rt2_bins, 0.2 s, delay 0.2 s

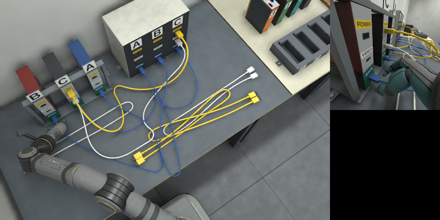R 640 163 44, 64 0 -76, 0 -100 0, 17, tips 13 19 105, 13 60 105, 5 36 62. Base. Camera 91 40 1127, 32 -21 -92, -55 -84 0

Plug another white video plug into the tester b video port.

0 121 128 136 128 128 128 203 128 128 128 128 128 128 128 128 128 128 128 128
